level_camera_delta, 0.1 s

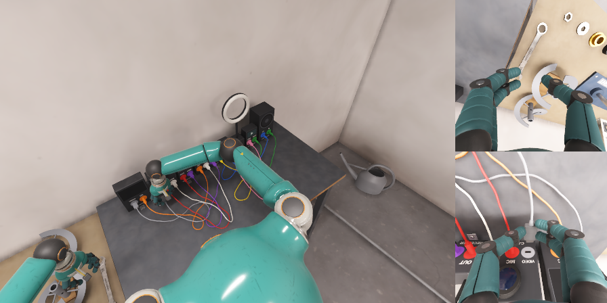R -343 916 597, -12 99 7, -76 -5 -65, 13, tips 0 -16 144, 12 14 146, -12 14 146. L -535 850 262, -10 99 6, -51 0 -86, 33, tips 0 26 145, 12 -25 146, -12 -25 146. Base. Camera 994, -4 72 69, 100 6 0

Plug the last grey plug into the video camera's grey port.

R490507514501502500487t500527486i500478490m500476489 L500501500500500500499t500499500i500500500m500500500 B500500500
